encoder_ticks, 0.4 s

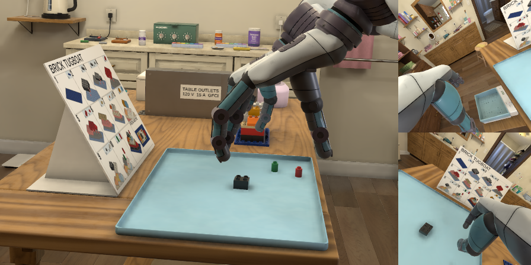R joints 138 38 -96 118 62 -77 79, 722 -15 124, 1 1 -100, 99 11 1, 18, tips 22 30 153, 23 82 154, 9 54 92. L joints 105 98 -51 123 76 -78 46, 582 542 215, 0 0 -100, -94 -33 0, 119, tips 22 14 152, 30 -130 154, 6 -130 154. Torso joints 281. Base. Camera 458 1436 438, 24 -94 -23, -97 -26 4
3617,2480,951,3391,2751,1176,2944,18,22,30,153,23,82,154,9,54,92,3244,3161,1472,3445,2916,1158,2574,119,22,14,152,30,-130,154,6,-130,154,281,0,0,2048

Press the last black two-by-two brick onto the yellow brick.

3583,2358,937,3360,2697,1141,3049,22,22,28,153,22,88,155,8,54,93,3239,3163,1477,3446,2917,1161,2575,119,22,14,152,30,-130,154,6,-130,154,281,0,0,2048
